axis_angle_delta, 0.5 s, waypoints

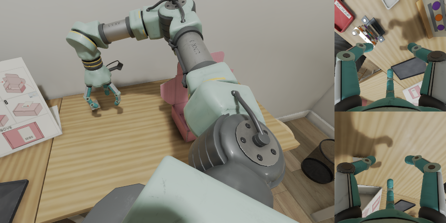R 518 -371 901, -1 0 -100, -66 76 1, 73, tips 0 -45 146, 39 22 147, -39 22 146. L 432 255 941, 0 -1 -100, 77 64 0, 86, tips 0 51 147, 43 -25 147, -44 -26 147. Base. Head -60 46. Camera 66 -70 1341, 34 -60 -72, -87 -50 0

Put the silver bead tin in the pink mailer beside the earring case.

right position: 11.7 -0.6 -2.9; rotation: 0.01 -0.04 1.00 22.5; gripper: 7.4; thumb: 0.0 0.0 0.0; index: 0.0 0.0 0.0; middle: 0.0 0.0 0.0
left position: 0.0 0.0 0.0; gripper: 8.6; index: 0.0 0.0 0.0; middle: 0.0 0.0 0.0
base: 0.0 0.0 0.0
